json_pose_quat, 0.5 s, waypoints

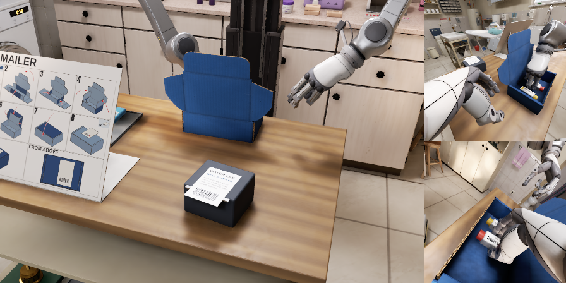R 574 47 828, 0 1 -100, -1 100 1, 21, tips 15 32 134, 25 69 135, 7 69 135, -11 47 60. L 604 273 938, -25 -43 -87, -87 50 1, 42, tips 14 -22 134, 25 -80 135, 7 -79 135, -10 -44 72. Base. Camera 1654 341 1410, -82 -24 -51, -29 96 1
{"right": {"position": [0.574, 0.047, 0.828], "rotation": [0.001, 0.003, -1.000, -0.004], "gripper": 0.021, "thumb": [0.015, 0.032, 0.134], "index": [0.025, 0.069, 0.135], "middle": [0.007, 0.069, 0.135], "ring": [-0.011, 0.047, 0.060]}, "left": {"position": [0.604, 0.273, 0.938], "rotation": [0.225, 0.486, -0.835, 0.127], "gripper": 0.042, "thumb": [0.014, -0.022, 0.134], "index": [0.025, -0.080, 0.135], "middle": [0.007, -0.079, 0.135], "ring": [-0.010, -0.044, 0.072]}, "base": [0.000, 0.000, 0.000]}

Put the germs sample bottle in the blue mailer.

{"right": {"position": [0.574, 0.073, 0.826], "rotation": [-0.002, 0.002, -1.000, -0.005], "gripper": 0.006, "thumb": [0.016, 0.049, 0.130], "index": [0.025, 0.060, 0.133], "middle": [0.007, 0.062, 0.132]}}
